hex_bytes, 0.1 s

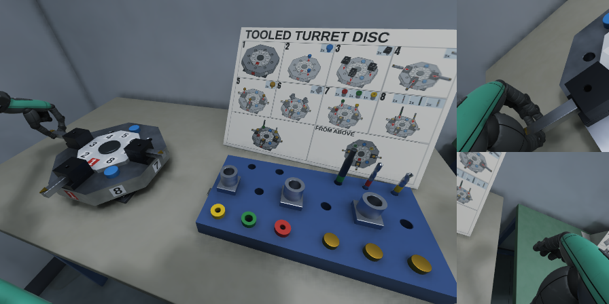R 472 77 85, -1 100 0, 67 0 74, 96, tips 15 -12 123, 21 106 124, 4 106 125, -13 107 122, -28 104 102. L -563 323 508, 1 100 2, -31 2 -95, 10, tips 15 -33 124, 24 -58 126, 7 -59 125, -10 -43 56, -22 -42 51. Base. Head 17 32. Camera 384, -3 65 76, 100 5 0

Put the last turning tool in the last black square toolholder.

800800800800800800000800800800800800800800800800800800800800800800800800800800800800FFF800800800800800800800800800800800800800800800800800800800800
